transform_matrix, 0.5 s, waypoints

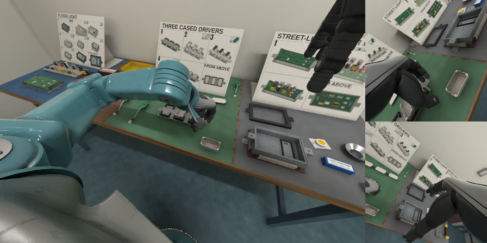R 455 -11 333, 0 0 -100, 100 0 0, 96, tips 15 -12 123, 21 106 124, 4 106 125. L 481 151 79, 2 -1 -100, -98 22 -3, 48, tips 15 -15 124, 21 -78 126, 4 -78 125. Base. Camera 201 44 411, 56 37 -74, 56 -83 0
right matrix: 0.000 1.000 -0.001 0.455 1.000 0.000 -0.001 -0.011 -0.001 -0.001 -1.000 0.333; gripper: 0.096; thumb: 0.015 -0.012 0.123; index: 0.021 0.106 0.124; middle: 0.004 0.106 0.125
left matrix: -0.216 -0.976 0.024 0.481 -0.976 0.216 -0.010 0.151 0.005 -0.026 -1.000 0.079; gripper: 0.048; thumb: 0.015 -0.015 0.124; index: 0.021 -0.078 0.126; middle: 0.004 -0.078 0.125
base: 0.000 0.000 0.000

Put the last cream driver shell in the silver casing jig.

right matrix: 0.000 1.000 0.000 0.455 1.000 0.000 0.000 -0.012 0.000 0.000 -1.000 0.333
left matrix: 0.174 -0.984 0.038 0.462 -0.985 -0.174 0.006 0.108 0.000 -0.038 -0.999 0.050; index: 0.021 -0.079 0.126
